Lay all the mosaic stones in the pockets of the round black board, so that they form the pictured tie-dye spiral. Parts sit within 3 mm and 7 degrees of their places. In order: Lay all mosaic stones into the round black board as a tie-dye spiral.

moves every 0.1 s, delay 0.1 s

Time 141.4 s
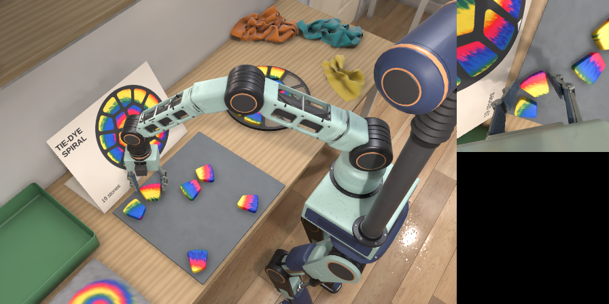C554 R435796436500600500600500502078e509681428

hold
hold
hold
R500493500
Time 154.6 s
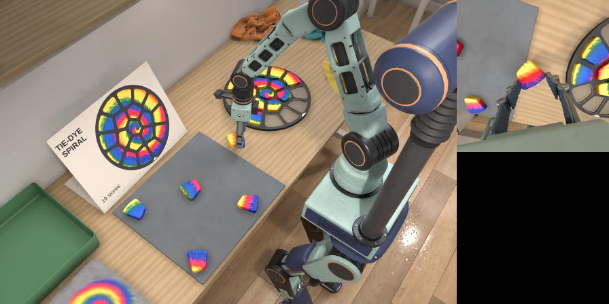C554 R512786483500600500513500599064e559646461

R536500540501501500500
R536500540501502500500
R536500540
R536500540
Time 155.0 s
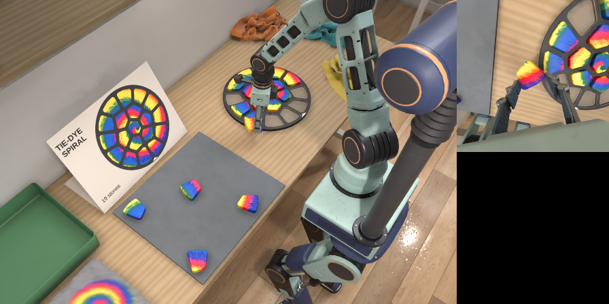C554 R526786498500600500515500599064e569646467

R536500539500501500500e525506516
R537500539
R537500540501501500500
R536500540501502499500
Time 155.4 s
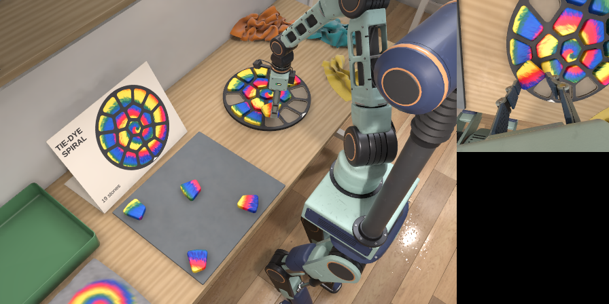C554 R544786517500600499516501599064e579649474

R535500540
R537500540
R535501537501501500500
R531502534
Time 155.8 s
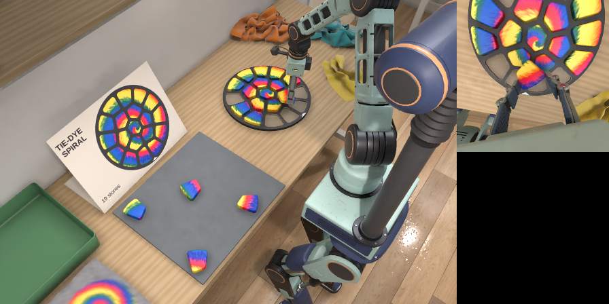C554 R560786535500600500518500598064e588653480

R526505529500501500500
R520506523500501500500
R515506517501501500500
R510506512
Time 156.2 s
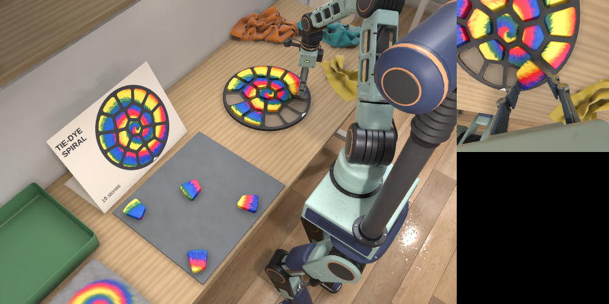C554 R570788546500600499520501598064e594660486

R507505507
R504503504
hold
hold
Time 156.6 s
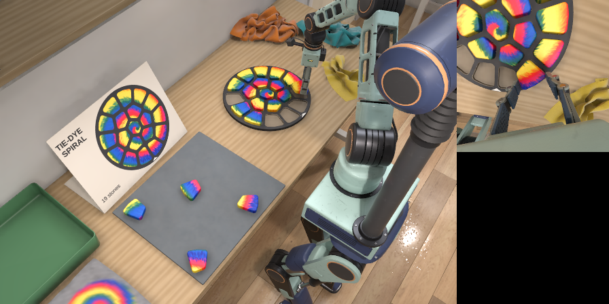C554 R573790549500600500520500598064e596662488

hold
R500500500500501500500
hold
hold
R500505500
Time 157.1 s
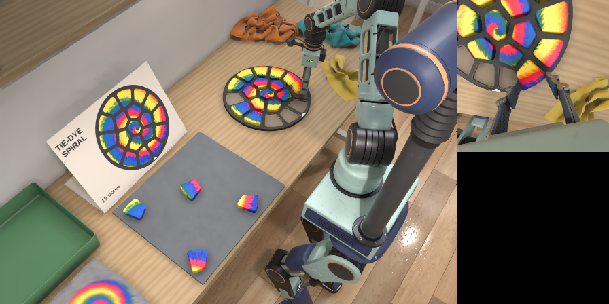C554 R573790549500600500521500598064e596662488

R501511500
R501512500
R500509500
R500506500
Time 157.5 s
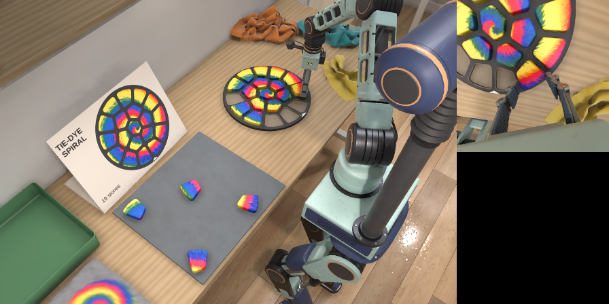C554 R573793549500600500521500598064e596664489

R500505500
R500504500
R499503500
hold
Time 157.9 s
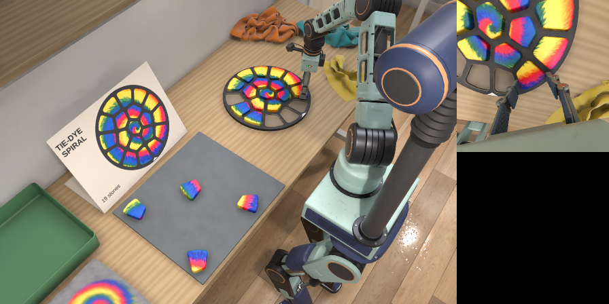C554 R573796549500600500521500598064e595665490

R500501500500501500510
R500501500500501500507
R500501500500500500500
hold
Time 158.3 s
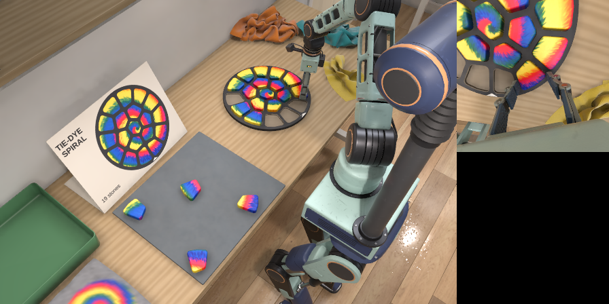C554 R573797549500600500522500598074e595666490

hold
hold
R500493500
R500487500
R498484498500502500500
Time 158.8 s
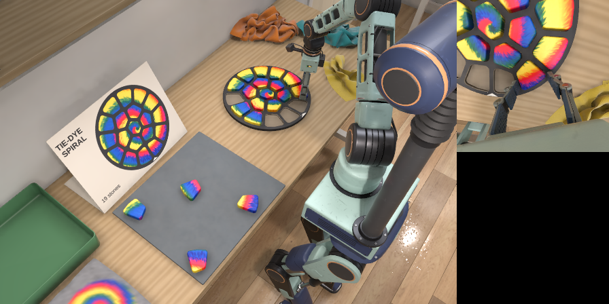C554 R573796549500600500521500598072e595665490

R496484495500504500503
R490486489500508500500
R483488482500512500500
R476491474499515500500
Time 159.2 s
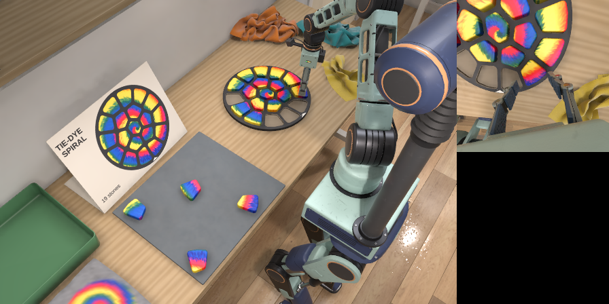C554 R571789547500600500528500596075e594660486

R471493468499517500500e483484484
R467496464500517500500
R464499461500517500500
R463500459499517500500
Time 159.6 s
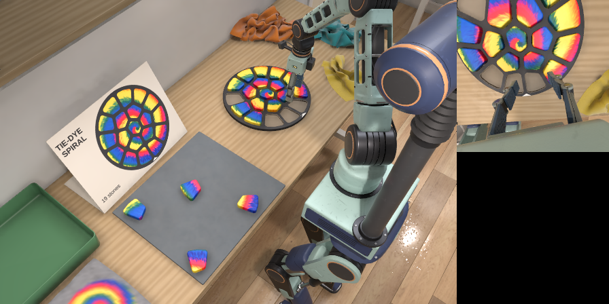C554 R559786533500600501550500587075e586653479

R464500460499517500500
R463499459499518500500
R463499459499517500500
R463500459500517500500
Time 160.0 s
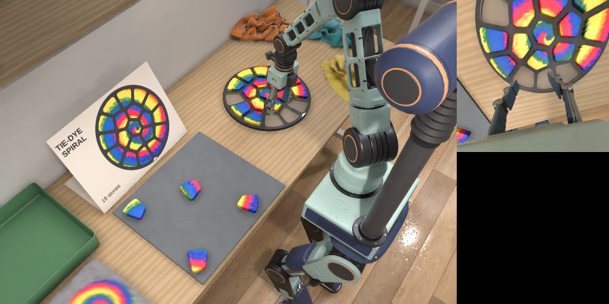C554 R543786516500600500571500570075e574648471

R463500460500517500500
R463500460499517500500
R463500460499517500500
R463500460500517500500
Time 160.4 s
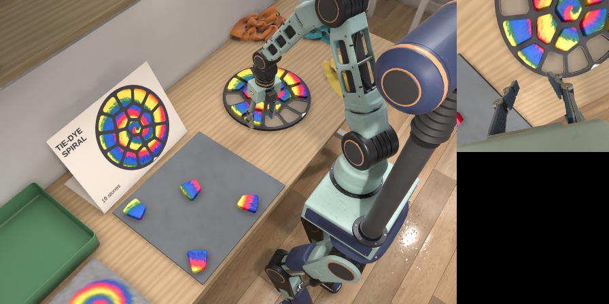C554 R526786498500600500587500550075e562645461

R462500460500517501500e479499480
R463500461500517501500e481500482
R463500461499517500500
R462500460499517500500
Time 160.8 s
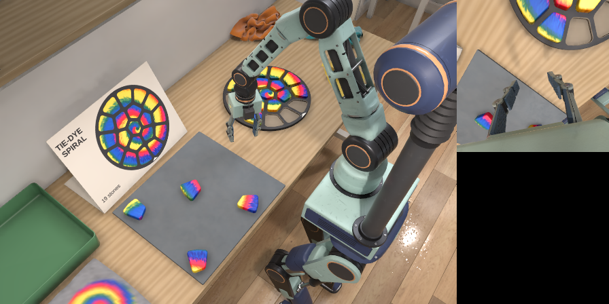C554 R512786482500600501596500529075e552645452

R463500460500518501500
R463500460500517501500
R462500459500517500500
R463500461500517500500
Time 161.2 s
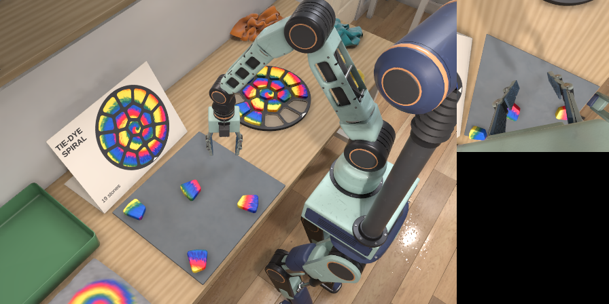C554 R495786465500600500600500503075e542646441

R464500461500517501500
R465501463500517501500
R468504466499517501500
R472506471499516501500
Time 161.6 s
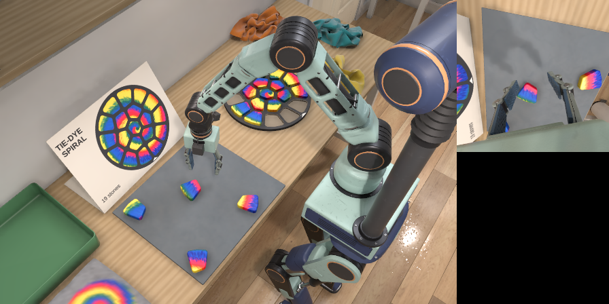C554 R479786447500600500597500477075e533650430

R478508477500515500500
R484509483500513500500
R489509488500509501500
R494506494500505501500
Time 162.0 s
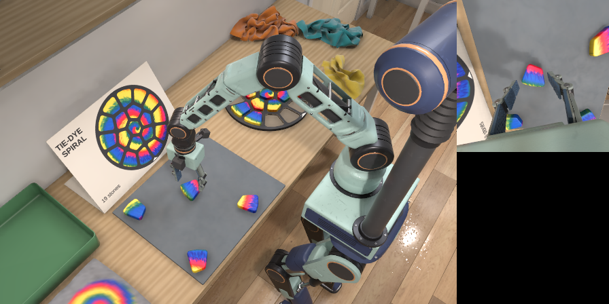C554 R468790435501600500588499453075e526656423

R497504497500503501500
R498502499
hold
R500500500500500500500
